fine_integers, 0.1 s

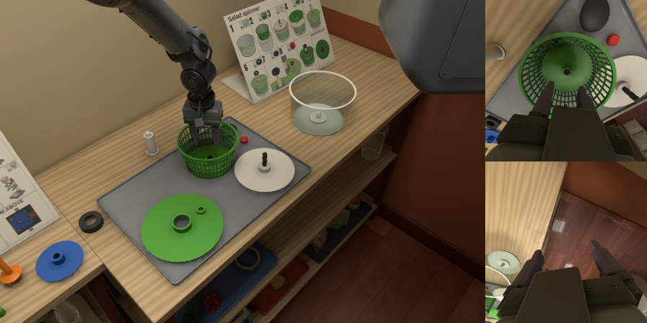R 540 -262 1102, 0 0 -100, -22 -98 0, 94. L 276 471 979, 0 0 -100, -17 -99 0, 46. Base. Camera -506 352 1693, 70 2 -72, 0 -100 -2
53967,-26185,110204,-31189,3414,10,9400,27649,47065,97856,-31293,2698,23,4607,0,0,0

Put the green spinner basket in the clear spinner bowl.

53973,-26182,110243,-31185,3413,10,9400,28448,46867,93356,-31289,2706,7,4607,-4,-8,1
